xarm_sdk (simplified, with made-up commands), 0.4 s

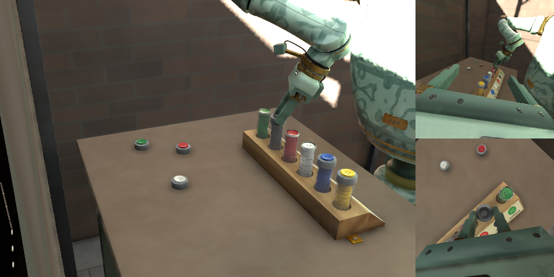R 327 -190 133, 30 -32 -90, -72 -70 1, 37. L 380 201 269, 14 -99 -7, -99 -13 -10, 110. Base. Camera 1056 435 562, -56 -69 -46, -78 62 2
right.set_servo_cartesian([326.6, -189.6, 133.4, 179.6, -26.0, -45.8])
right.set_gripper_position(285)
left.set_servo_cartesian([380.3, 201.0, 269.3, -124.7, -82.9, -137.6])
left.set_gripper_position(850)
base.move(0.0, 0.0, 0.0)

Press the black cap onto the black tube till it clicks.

right.set_servo_cartesian([326.0, -189.9, 115.2, 179.7, -26.0, -45.8])
right.set_gripper_position(200)
left.set_servo_cartesian([380.3, 201.4, 269.4, -124.4, -82.9, -137.9])
base.move(0.1, 0.1, 0.0)
